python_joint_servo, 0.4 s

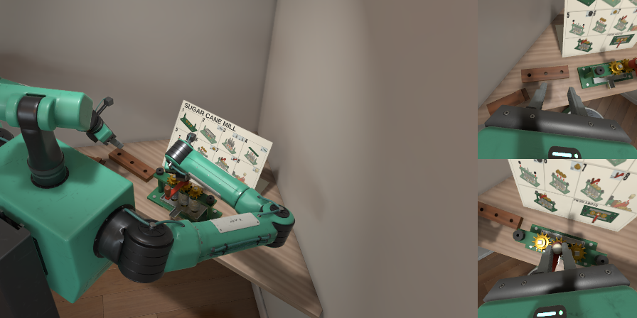R joints 66 26 -85 110 -133 78 59, 554 0 173, 38 19 -91, 44 -90 0, 19. L joints 81 70 -101 130 -132 55 54, 514 274 210, 50 -18 -85, -33 -94 0, 44. Torso joints 744. Base. Camera -395 -699 1443, 63 33 -71, 54 -84 8
right.servo_j([1.160, 0.449, -1.487, 1.926, -2.326, 1.370, 1.030])
right.gripper.move(0.019)
left.servo_j([1.416, 1.224, -1.771, 2.275, -2.298, 0.959, 0.939])
left.gripper.move(0.044)
torso.move(0.744)
base.move(0.000, 0.000, 0.000)

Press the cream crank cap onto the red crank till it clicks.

right.servo_j([1.160, 0.447, -1.485, 1.927, -2.325, 1.376, 1.037])
right.gripper.move(0.034)
left.servo_j([1.414, 1.224, -1.772, 2.275, -2.300, 0.958, 0.940])
